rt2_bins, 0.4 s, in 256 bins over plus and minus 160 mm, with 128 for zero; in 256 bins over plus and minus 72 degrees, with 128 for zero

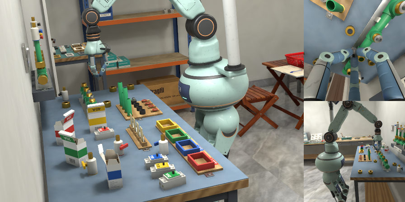R 494 -5 160, 0 1 -100, 100 1 0, 10, tips 0 -12 147, 11 6 147, -12 7 147. Base. Camera 714 1767 574, -24 -92 -30, -96 27 -8

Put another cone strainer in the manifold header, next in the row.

0 167 98 118 128 128 128 255 128 128 128 128 128 128 128 128 128 128 128 128
